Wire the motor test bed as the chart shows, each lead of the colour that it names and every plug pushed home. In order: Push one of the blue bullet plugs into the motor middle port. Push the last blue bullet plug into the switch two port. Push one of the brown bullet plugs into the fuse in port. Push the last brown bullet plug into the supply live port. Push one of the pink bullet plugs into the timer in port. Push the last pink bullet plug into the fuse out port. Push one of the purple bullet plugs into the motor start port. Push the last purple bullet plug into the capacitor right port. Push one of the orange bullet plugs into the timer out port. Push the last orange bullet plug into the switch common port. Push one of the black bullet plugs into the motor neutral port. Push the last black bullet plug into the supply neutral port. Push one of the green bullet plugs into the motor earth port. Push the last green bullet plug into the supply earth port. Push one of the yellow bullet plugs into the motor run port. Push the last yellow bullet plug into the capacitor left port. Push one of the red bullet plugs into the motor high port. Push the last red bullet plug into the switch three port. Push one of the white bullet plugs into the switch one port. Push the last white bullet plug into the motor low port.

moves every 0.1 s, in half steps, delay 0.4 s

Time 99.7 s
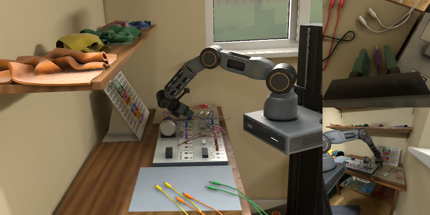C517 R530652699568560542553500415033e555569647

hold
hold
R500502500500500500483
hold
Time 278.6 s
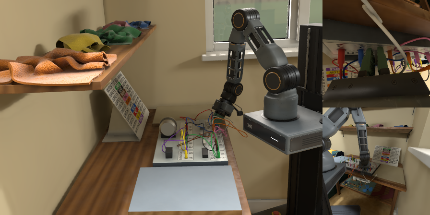C517 R558653660449583477543502410009e594529656

hold
R500498500
R504492500
R512480504500502500500
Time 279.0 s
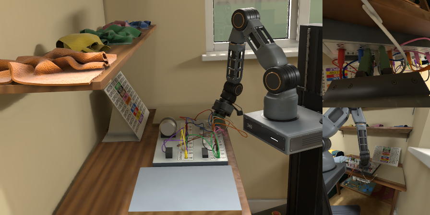C517 R558653660450583477543502410017e594529655

R522458515500510500500
R525440526502518501500
R511446532502528501500
R489464535500536500500
R479480534498540499500
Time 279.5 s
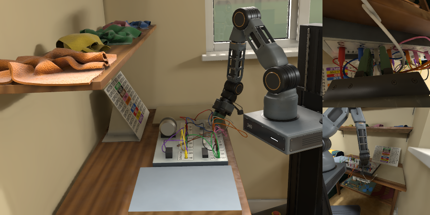C517 R559651661450583478543502410017e595527654

R477484533500540500500
R479486530501540498500
R479486525501540498516
R480486522500538500500
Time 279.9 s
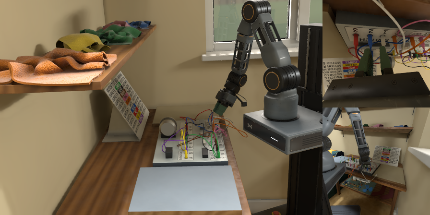C517 R561641667446583488525503403017e603520646

R483486521500538500500
R486486520498540499500
R488484516497540501500
R489482513497540501500
